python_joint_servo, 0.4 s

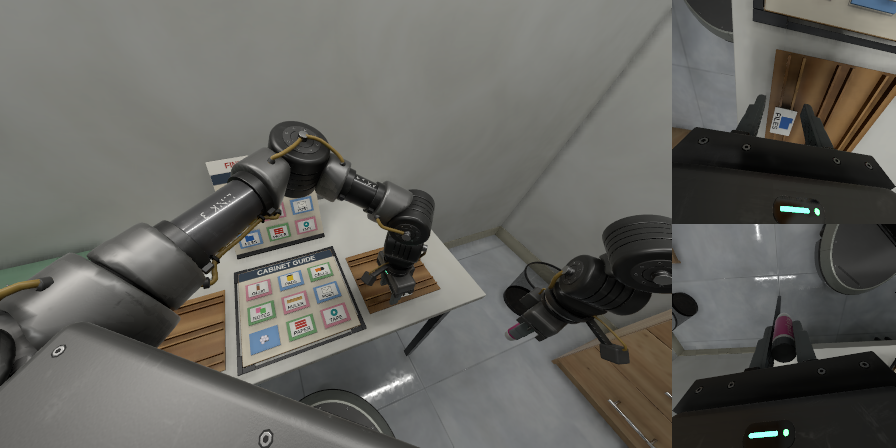R joints 104 50 -121 126 -68 -4 118, 410 -331 104, 0 0 -100, -71 71 0, 25. L joints 92 -7 -112 89 -66 3 129, 450 -38 51, -3 -2 -100, 84 54 -4, 49. Torso joints 747. Base. Head 16 47. Camera 127 22 638, 66 19 -73, 28 -96 0
right.servo_j([1.819, 0.869, -2.111, 2.205, -1.194, -0.068, 2.062])
right.gripper.move(0.025)
left.servo_j([1.597, -0.121, -1.962, 1.556, -1.152, 0.057, 2.245])
left.gripper.move(0.049)
torso.move(0.747)
base.move(0.000, 0.000, 0.000)
head.move(0.281, 0.819)

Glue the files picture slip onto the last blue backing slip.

right.servo_j([1.820, 0.868, -2.110, 2.207, -1.195, -0.067, 2.065])
right.gripper.move(0.000)
left.servo_j([1.557, -0.252, -2.010, 1.267, -1.138, 0.126, 2.108])
